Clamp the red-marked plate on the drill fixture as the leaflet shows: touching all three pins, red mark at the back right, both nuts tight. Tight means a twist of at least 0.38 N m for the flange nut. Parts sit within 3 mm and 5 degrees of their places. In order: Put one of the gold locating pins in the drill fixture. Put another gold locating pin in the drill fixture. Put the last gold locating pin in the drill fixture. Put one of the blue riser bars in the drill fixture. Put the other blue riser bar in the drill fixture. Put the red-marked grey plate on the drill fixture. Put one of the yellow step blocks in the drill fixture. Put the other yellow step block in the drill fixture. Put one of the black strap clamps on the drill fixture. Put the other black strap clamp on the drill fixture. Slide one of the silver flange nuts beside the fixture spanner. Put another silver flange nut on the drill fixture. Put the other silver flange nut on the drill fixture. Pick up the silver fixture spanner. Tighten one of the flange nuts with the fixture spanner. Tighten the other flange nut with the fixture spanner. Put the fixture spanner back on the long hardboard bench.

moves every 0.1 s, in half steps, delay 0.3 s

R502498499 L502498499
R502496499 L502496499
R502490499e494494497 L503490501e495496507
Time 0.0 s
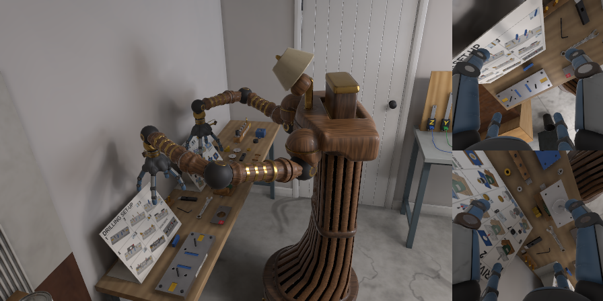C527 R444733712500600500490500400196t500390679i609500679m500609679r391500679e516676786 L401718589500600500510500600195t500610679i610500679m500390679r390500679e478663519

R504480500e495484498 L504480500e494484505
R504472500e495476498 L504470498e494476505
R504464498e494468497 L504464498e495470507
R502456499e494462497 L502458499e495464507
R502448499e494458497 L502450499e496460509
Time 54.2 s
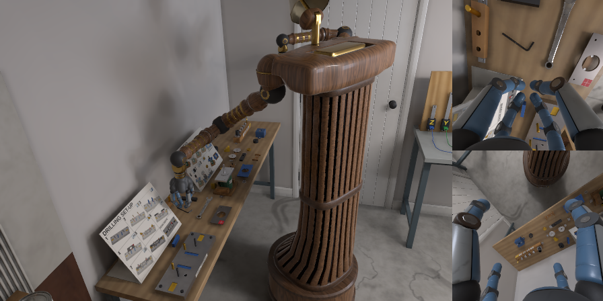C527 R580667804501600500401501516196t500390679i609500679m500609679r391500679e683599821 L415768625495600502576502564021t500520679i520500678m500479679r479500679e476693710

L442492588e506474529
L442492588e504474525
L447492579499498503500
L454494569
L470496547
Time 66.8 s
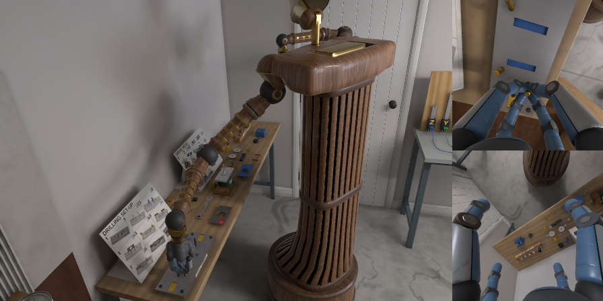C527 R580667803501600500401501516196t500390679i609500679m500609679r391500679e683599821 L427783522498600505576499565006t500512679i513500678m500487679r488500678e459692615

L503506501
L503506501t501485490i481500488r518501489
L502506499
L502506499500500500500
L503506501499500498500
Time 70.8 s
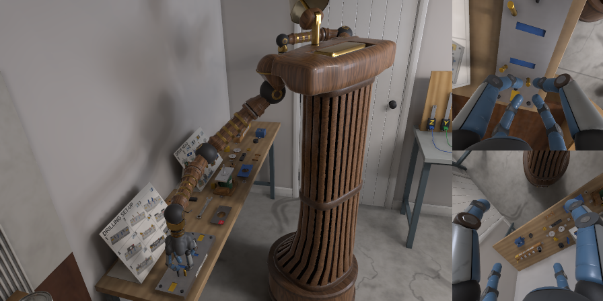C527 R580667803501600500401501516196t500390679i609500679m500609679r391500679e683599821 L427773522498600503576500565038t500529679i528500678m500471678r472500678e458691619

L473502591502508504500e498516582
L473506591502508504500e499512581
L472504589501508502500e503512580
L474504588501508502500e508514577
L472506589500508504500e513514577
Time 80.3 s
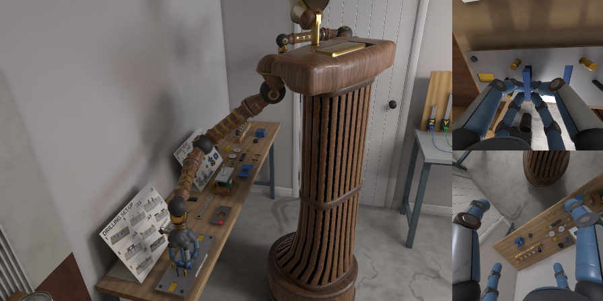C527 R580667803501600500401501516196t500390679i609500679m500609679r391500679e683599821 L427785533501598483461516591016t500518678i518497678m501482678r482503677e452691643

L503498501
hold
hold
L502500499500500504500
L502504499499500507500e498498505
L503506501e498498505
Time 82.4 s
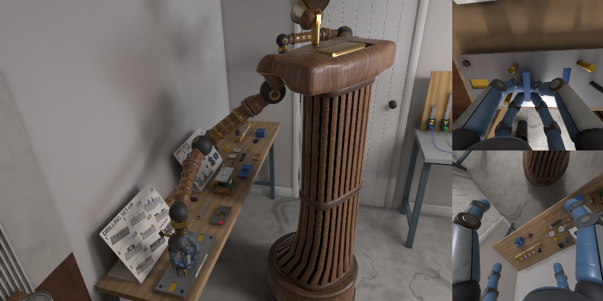C527 R580667803500600500401500516196t500390679i609500679m500609679r391500679e683599821 L427788534498600494461505592016t500518678i518497678m501482678r482502677e452689635

L504482500491498496500
L506484499487498493500
L506488499487498493500t499486492m492517490r511490494
L504492500
L503494501497500499500
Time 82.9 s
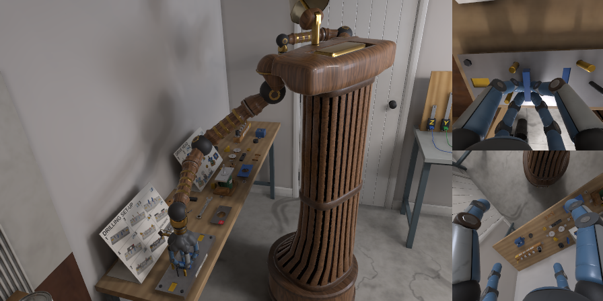C527 R580667803501600500401501516196t500390679i609500679m500609679r391500679e683599821 L427786534500599490460509591016t500518678i518497678m501482678r482502677e452689639

hold
hold
hold
hold
L502498499t499493496i494504497m496509495r506496497
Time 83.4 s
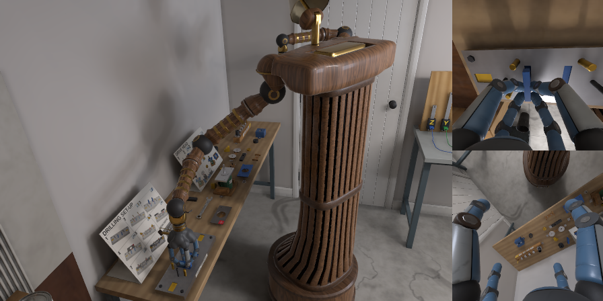C527 R580667803501600500401501516196t500390679i609500679m500609679r391500679e683599821 L428785534503599485460515590016t500518678i518497678m501482678r482502677e452690641

Lt500501500i499500500m500501500r501500500
L504498498500498500500i501500500m500499500r499500500
Lt500501500i501501500m499498500r498499500
L503496501t500501499i502501499m499498499r497498499
L503496501t500502500i503501500m499497500r497499500
Lt500507500i507502500m499493500r493498501
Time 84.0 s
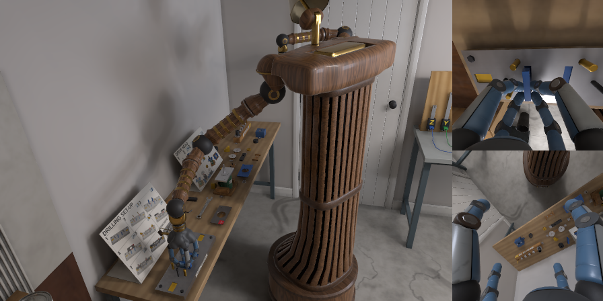C527 R580667803501600500401501516196t500390679i609500679m500609679r391500679e683599821 L428786533503599485459515590019t500520679i520496678m503481679r481504678e452690641

Lt500507500i507503500r493498501
Lt500505500i504503500m499495500r496498501
Li502502501r498499501
Li500501501
Lt500499500
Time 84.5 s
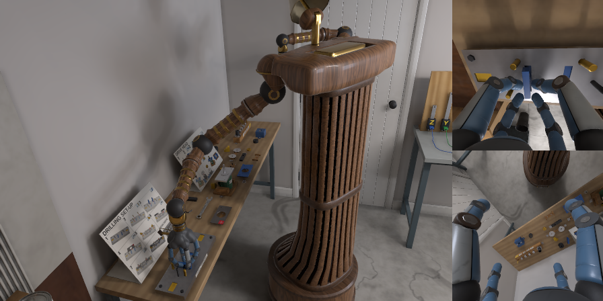C527 R580667803501600500401501516196t500390679i609500679m500609679r391500679e683599821 L428785534503599485459515590033t500527678i527499678m501474678r474501678e452690641

hold
L504498498
hold
hold
hold
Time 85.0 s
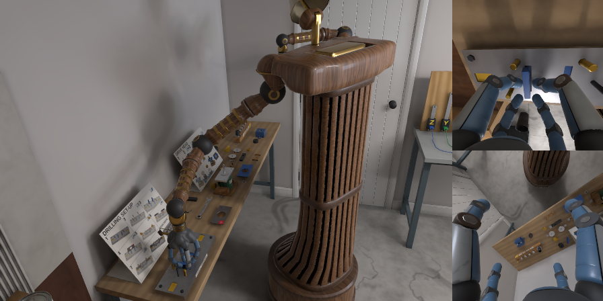C527 R580667803501600500401501516196t500390679i609500679m500609679r391500679e683599821 L428786534503599485459515590035t500527679i527500679m501473678r473501679e452690641

L502500499505498502500
L503502496511496503500
L503504494513494504500
L503506494513494504500
L503504496513496503500
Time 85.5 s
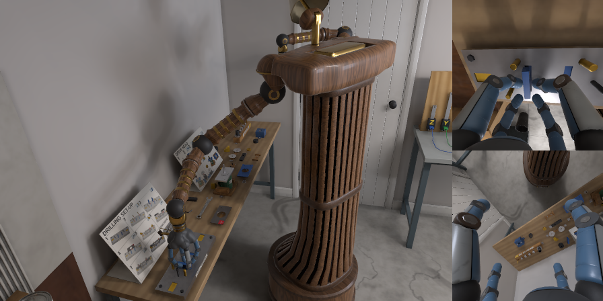C527 R580667803501600500401501516196t500390679i609500679m500609679r391500679e683599821 L428786533503599488458512590034t500527679i527500679m501473678r473501679e452689638

L501502497511496503500e496484471
L501500497
L502498499503500501500
hold
hold
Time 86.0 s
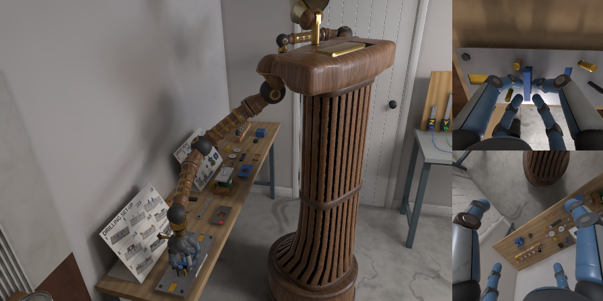C527 R580667803500600500401500516196t500390679i609500679m500609679r391500679e683599821 L428788533500600499454501589034t500527679i527500679m501473678r473501679e451686629

Lt500498500i497500500m499502500r503499500
Lt500496500i495500500m499504500r505499500
Li495500500r506500500
Lt500496501i495500500m500504501r506500500
Lt500496500i494500499m500504500r506500499
Lt500495500i499500499m500505500r502500499
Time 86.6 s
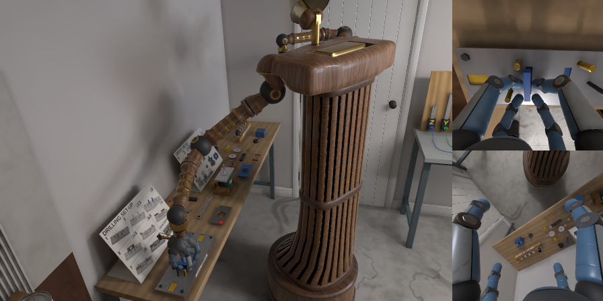C527 R580667803501600500401501516196t500390679i609500679m500609679r391500679e683599821 L428788533500600500454500589031t500525679i525500679m500474678r475500679e451686629

Lt500498499i497500499m500502499r503500499
Lt500495497i491501495m500508495r509500495
Lt500491495i483501492m499515492r516499492
Lt500488493i481501489m499518490r519499489
Li483502491m498516492r516498491
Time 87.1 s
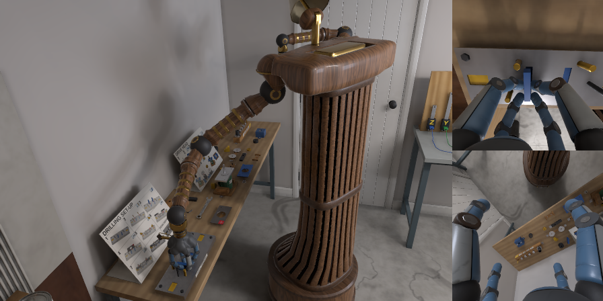C527 R580667803501600500401501516196t500390679i609500679m500609679r391500679e683599821 L428788533500600500454500589023t500521679i522499679m500478679r479501679e451686629

Li485504492m497514493r515496492
Li486506492
Li486507492m496512493r513494493
Lm495513493r513493493
hold
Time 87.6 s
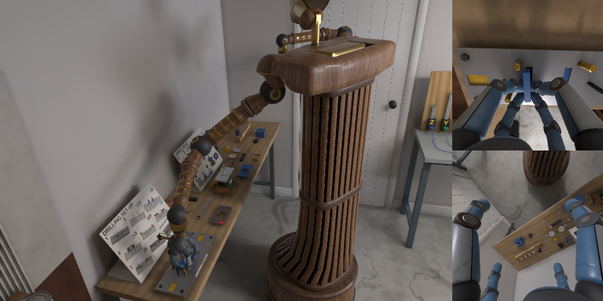C527 R580667803501600500401501516196t500390679i609500679m500609679r391500679e683599821 L428788533500600500454500589017t500518678i518497677m502482677r484503677e451686629

L504494498i485508492r513492493
L503490501498500501500
L500488504487506500500i485510492m494512493
L500486509475512499500
L502488508482510500500i485511492m493513493r513491493
L502492504494504501500
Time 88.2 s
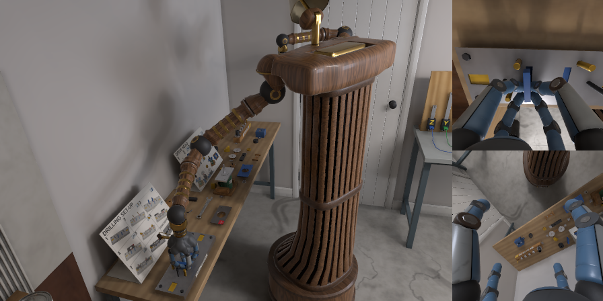C527 R580667803501600500401501516196t500390679i609500679m500609679r391500679e683599821 L428787532500600498454502589017t500518678i518497678m502482677r484503677e451686630

hold
Li485512491m492512493r513490492
hold
hold
hold
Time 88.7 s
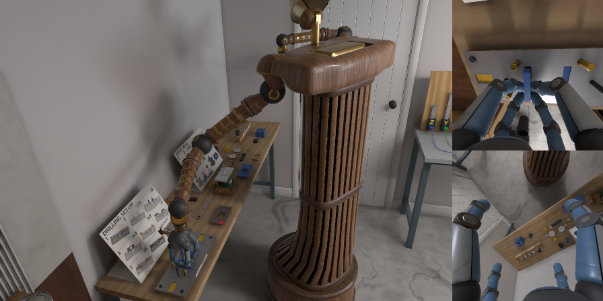C527 R580667803501600500401501516196t500390679i609500679m500609679r391500679e683599821 L427785533500599487460512591017t500519678i518498678m502482677r483503677e451689640

Lm491512493r513489492
hold
L502496499
hold
hold
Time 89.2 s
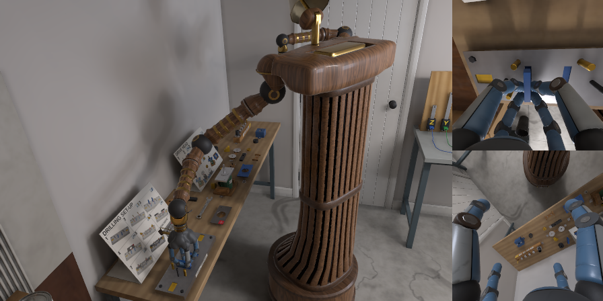C527 R580667803501600500401501516196t500390679i609500679m500609679r391500679e683599821 L427785534500599487460512591017t500519678i518498678m502482677r483503677e451689640

hold
L503500501498496501500t501489494m490512493r514488492
L503504501
L503508501498498501500
L502506499
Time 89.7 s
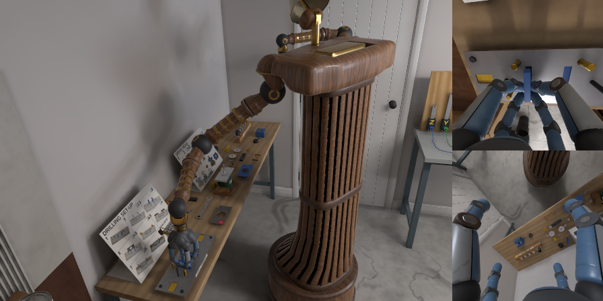C527 R580667803501600500401501516196t500390679i609500679m500609679r391500679e683599821 L427785533500599487458512590017t500519678i518498678m502482677r483503677e451689640

L501504502t501489494m489513492
L501500502
L500498504
L500498504504500500500
L501500502509500500500
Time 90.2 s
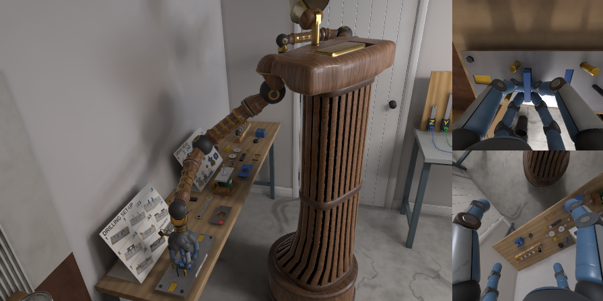C527 R580667803501600500401501516196t500390679i609500679m500609679r391500679e683599821 L427788534500599486458513590017t500519678i518497678m502482677r483502677e452690640

L501500497512500501500
L503502496513500500500
L502502495513500500500
L502500495510500502500
L503498496505500502500
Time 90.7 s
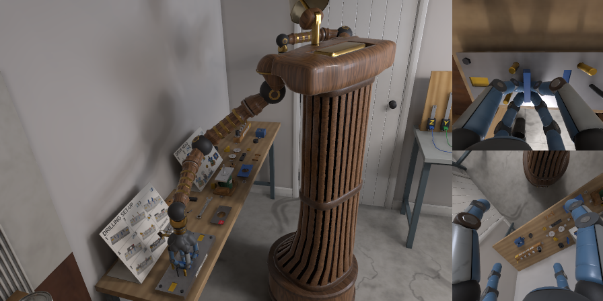C527 R580667803501600500401500516196t500390679i609500679m500609679r391500679e683599821 L427788534500600493457507590017t500518678i518497678m502482677r483502677e452689637

hold
hold
Lt501489494m489513493
Lt501489494
Lt501489494
Lt501489493
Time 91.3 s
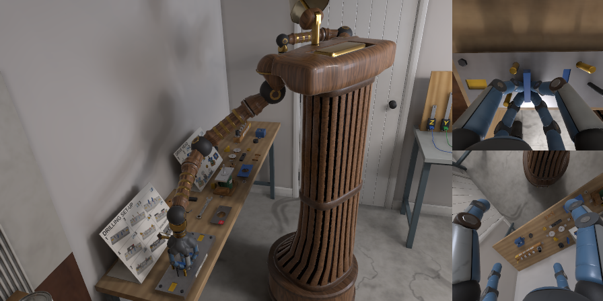C527 R580667803501600500401501516196t500390679i609500679m500609679r391500679e683599821 L427789534500600499458501591017t500518678i518497678m502482677r483502677e452687630

L504498498t501489493
Lt501489494
L504498498t501489494
Lt501489494
L502498499t501489494
Lt501489494
Lt501494497i493504496m496507496r507496496
Lt500500499i499500500m500501500r501500500
L502498499500498500500t500501500i501500500m500499500r499500500
Lt500502500i502501500m499498500r498499500
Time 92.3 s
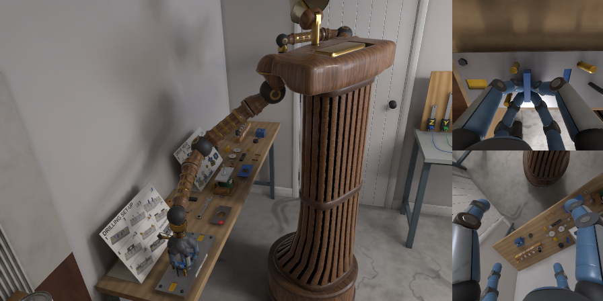C527 R580667803501600500401501516196t500390679i609500679m500609679r391500679e683599821 L427789533500600499458501591017t500519678i518497678m502481677r483502677e452688630

Lt500502500i502501500m499498500r497499500
Lt500502500i503501500m499497500r497499500
Lt500506500i507502500m498494500r492498500
Lt500507501i506502501m498494501r492497501
Lt500505501i505502501r494498501
Lt500501501m499498501
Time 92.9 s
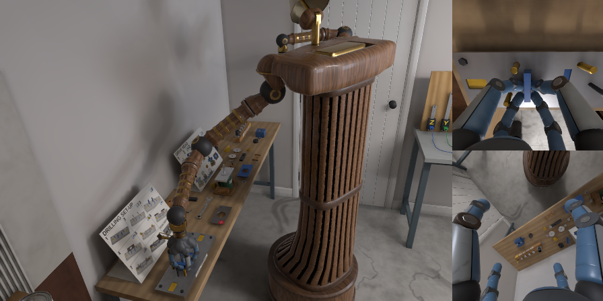C527 R580667803501600500401501516196t500390679i609500679m500609679r391500679e683599821 L427789533500600499457501590024t500522678i521497678m502478678r480503678e452687630

hold
L502492499t500504500i503501500m500496500r497500500
L502480499t500505500
L503462501t500503500m500497500e486480512
L505442504e481472519
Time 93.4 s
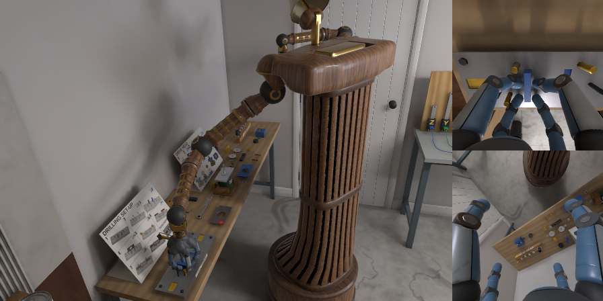C527 R580667803501600500401501516196t500390679i609500679m500609679r391500679e683599821 L427789533500600499457501590034t500527679i527499679m500473679r473500678e452687630

L507434526500506500500t500499500i501500500e481478541
L511438555502512499500e484488569
L515454580502516499500e490496589
L516470591502518499500
L516484595501520497500
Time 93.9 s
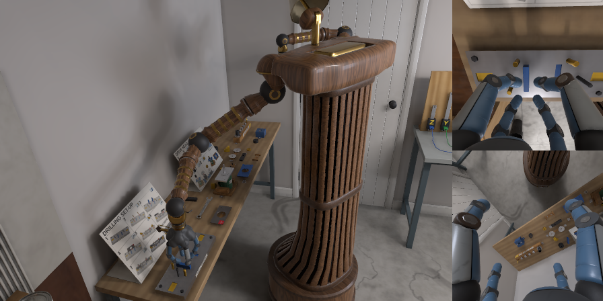C527 R580667803501600500401501516196t500390679i609500679m500609679r391500679e683599821 L427777536499600499458501591041t500531679i530500679m500470679r470500678e448683636

L517494597501522497500
L519504598504522498500e520512595
L519512598504520498500e525512593
L517520597502520499500e533516591
L516528595501520497500e541518587
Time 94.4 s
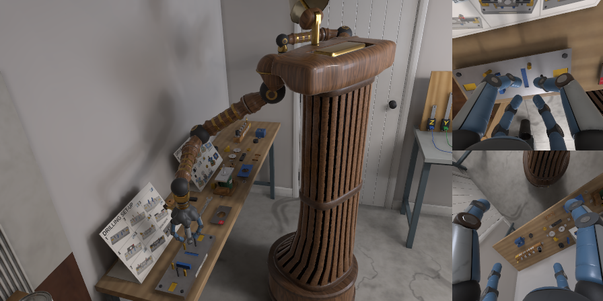C527 R580667803501600500401501516196t500390679i609500679m500609679r391500679e683599821 L431770563499600498478501597041t500530679i530500679m500470679r470500678e450685668

L516528587501518497500e540516576
L514524571502516499500
L510516549503512501500
L506506520
hold
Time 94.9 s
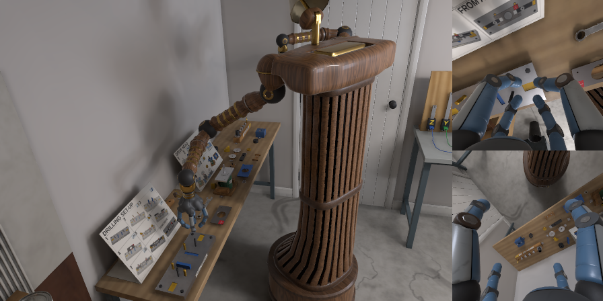C527 R580667803501600500401501516196t500390679i609500679m500609679r391500679e683599821 L434776587500600499494501600041t500530679i530500679m500470679r470500678e458689687

L501500497502500499500
hold
B501499495
B504495481
B508490464
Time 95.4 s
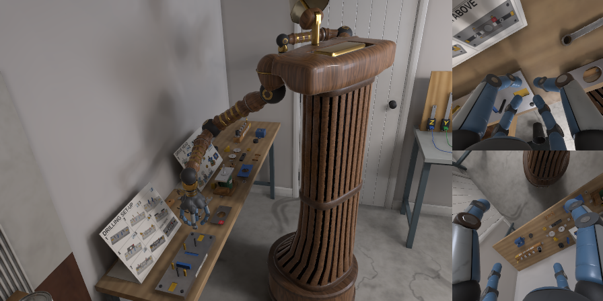C527 R580667803500600500401500516196t500390679i609500679m500609679r391500679e683599821 L435778593500600500500500600041t500530679i530500679m500470679r470500678e461690692

B510487453
B510486453
B508489462
B505494478
hold
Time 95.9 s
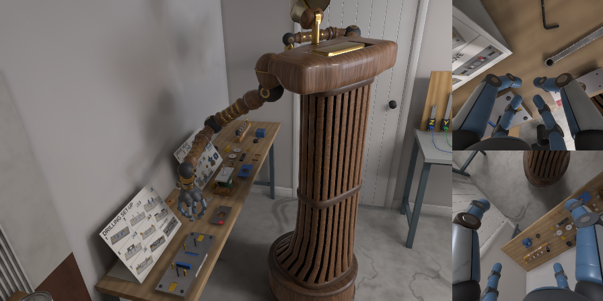C527 R598667811501600500404501528196t500390679i609500679m500609679r391500679e705599815 L429778620500600500512500599041t500530679i530500679m500470679r470500678e468690718

L494506489
hold
hold
hold
hold
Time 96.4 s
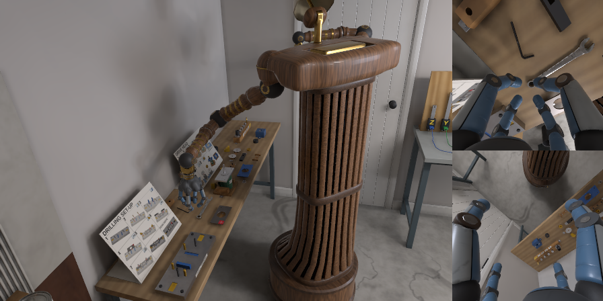C527 R607667813500600500406500533196t500390679i609500679m500609679r391500679e711599813 L428778632500600500517500599041t500530679i530500679m500470679r470500678e470690724

hold
hold
hold
L501498502
L506488529500506500500
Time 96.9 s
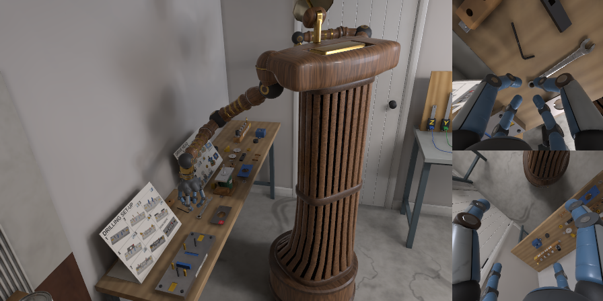C527 R607667814500600500406500533196t500390679i609500679m500609679r391500679e711599814 L428778633500600500517500599041t500530679i530500679m500470679r470500678e470690725

L511478560498512501500
L515468582498516501500
L518464596498518501500e561478579
L517462599497518499500e566472580
L517462597497520499500e570474574
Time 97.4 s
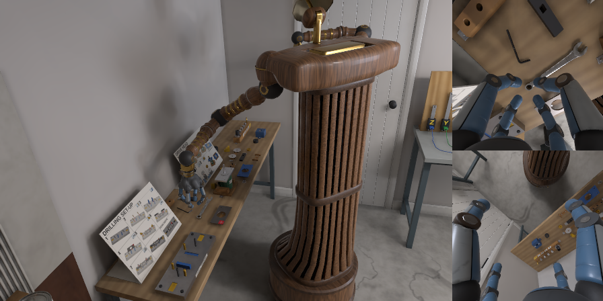C527 R606667814501600500406501533196t500390679i609500679m500609679r391500679e711599814 L428775639499600499522501598041t500530679i530500679m500470679r470500678e475689731

L517464597499520498500e572474569
L517466597499518498500e573472563
L517466599499518498500e578470559
L520470600499520498500e581474553
L525478600499520498500e586476548
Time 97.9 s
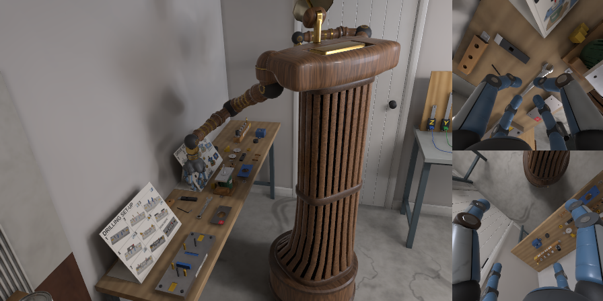C527 R607667814501600500406501533196t500390679i609500679m500609679r391500679e711599814 L433764669498600497541504591041t500530679i530500679m500470679r470500678e498681756

L527486601499520498500e587476543
L532490601497518499500e591478536
L535496599497518499500e594480530
L537500598499520498500
L535500599499520498500
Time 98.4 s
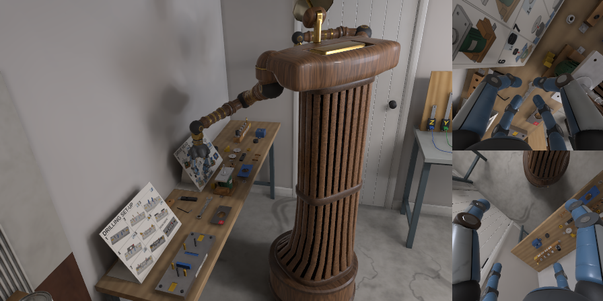C527 R607667814501600500406501533196t500390679i609500679m500609679r391500679e711599813 L439758698498600495557506582041t500530679i530500679m500470679r470500678e523675769

L535500599499518498500
L535500599499518498500
L535500599497520499500
L535500599497520499500e565480504
L535500599499520498500
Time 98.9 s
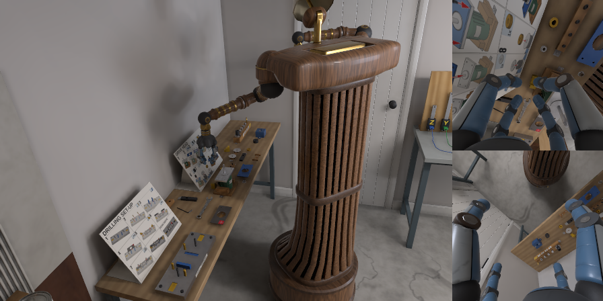C527 R607667814500600500406500533196t500390679i609500679m500609679r391500679e711599813 L450758727497600493571507570041t500530679i530500679m500470679r470500678e547670773

L535500599499520498500
L534500597499518498500
L534500597499518498500
L535498599497520499500e532488497
L535498599497520499500e526488498
